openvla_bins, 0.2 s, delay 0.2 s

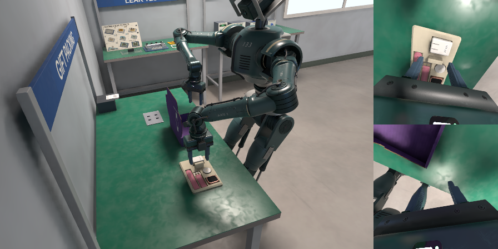R 52 -131 1391, 6 85 53, -85 -24 48, 60. L 51 145 1012, 6 85 53, 95 -21 24, 60. Base. Camera 718, -6 -85 -53

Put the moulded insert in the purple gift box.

128 128 128 128 128 128 138 128 134 132 128 128 129 129 128 128 128
